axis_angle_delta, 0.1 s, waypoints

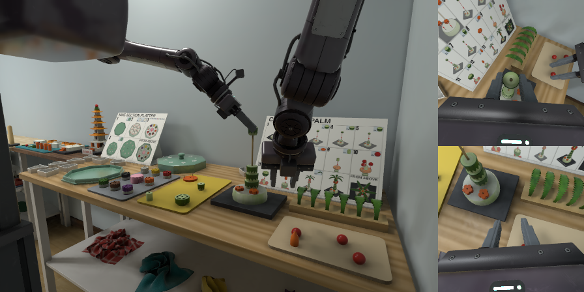R 330 -401 903, 56 13 -82, 23 -97 0, 36. L 459 -285 1024, 18 -68 -71, -97 -26 0, 29. Base. Camera -249 -471 1095, 91 38 -18, 39 -92 0

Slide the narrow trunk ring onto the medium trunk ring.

right position: 0.0 -0.1 -0.1; rotation: 0.64 -0.58 0.51 0.2
left position: 0.1 0.1 -7.0; rotation: 0.37 -0.23 0.90 0.1; gripper: 2.8
base: 0.0 0.0 0.0
